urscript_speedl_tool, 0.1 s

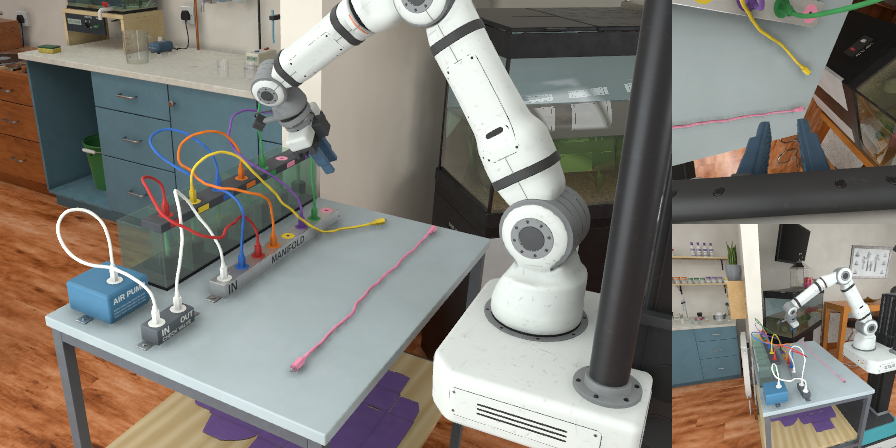R -5 465 1325, 49 81 32, 14 -43 89, 26. Camera 671, 1 42 91, 100 -2 0

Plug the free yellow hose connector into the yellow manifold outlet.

speedl(in_tool([0.006, 0.065, 0.195, -0.05, -0.22, -0.71]), a=5)
rq_move(196)
